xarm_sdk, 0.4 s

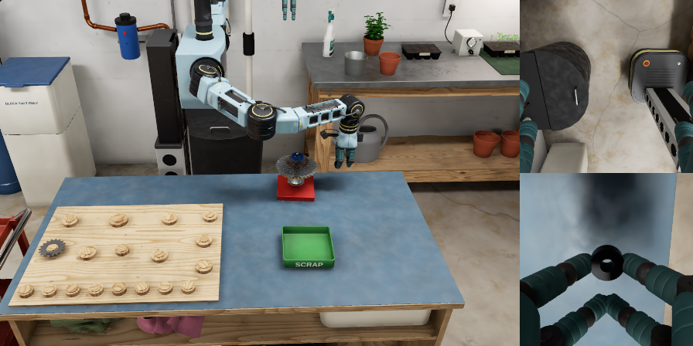R 551 -335 99, -1 0 -100, 3 100 0, 17, tips 19 -16 130, 19 17 131, -19 4 130, -19 -4 130. L 382 422 398, 0 0 -100, 0 -100 0, 112, tips 19 66 131, 19 -66 131, -19 -66 131, -19 66 131. Base. Camera 262 -1739 1031, 0 82 -57, 100 0 0
right.set_servo_cartesian([551.5, -335.1, 99.4, 179.9, -0.7, 178.5])
right.set_gripper_position(128)
right.move_thumb(19.1, -15.8, 129.6)
right.move_index(18.6, 17.2, 130.8)
right.move_middle(-18.6, 4.4, 129.9)
right.move_ring(-18.6, -4.4, 129.9)
left.set_servo_cartesian([382.3, 421.7, 397.8, 180.0, 0.1, 0.1])
left.set_gripper_position(850)
left.move_thumb(18.6, 66.1, 131.1)
left.move_index(18.6, -66.1, 131.0)
left.move_middle(-18.6, -66.1, 131.0)
left.move_ring(-18.6, 66.1, 131.0)
base.move(0.0, 0.0, 0.0)

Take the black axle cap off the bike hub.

right.set_servo_cartesian([610.0, -322.6, 29.6, 180.3, 0.0, 182.4])
right.set_gripper_position(16)
right.move_thumb(18.6, 16.3, 109.2)
right.move_index(19.6, -30.8, 89.8)
right.move_middle(-18.6, -36.4, 88.3)
right.move_ring(-18.6, 36.4, 88.3)
left.set_servo_cartesian([382.8, 422.2, 397.5, 179.9, 0.1, 0.1])
